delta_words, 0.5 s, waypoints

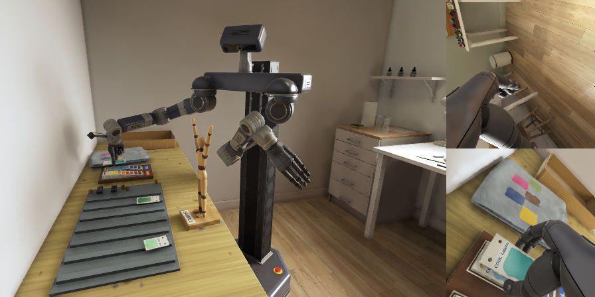R -574 463 1365, -1 100 3, -32 -3 95, 51, tips 16 13 125, 23 80 126, 6 79 125, -10 41 61, -21 40 56. L 256 348 899, 67 65 36, -21 -29 93, 96, tips 15 12 123, 21 -106 124, 4 -106 125, -13 -107 122, -28 -104 102. Base. Camera 533, 0 27 96, 100 -1 0

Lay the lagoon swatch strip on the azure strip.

R down 5 away 1 tipnear 1 ccw 1 tipleft 1 close 15t499504500i501498500m500498500r500500500l500500500 L right 0 B500500500
